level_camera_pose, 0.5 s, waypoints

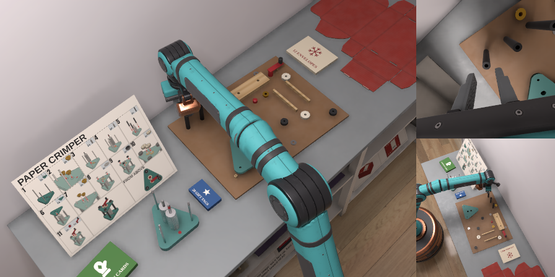R -164 1266 1008, 0 100 0, 95 0 31, 32. Camera 1403, -6 82 57, 100 7 0
R459817502500600500595500531032

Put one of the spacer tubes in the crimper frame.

R459828504500600500595500531032
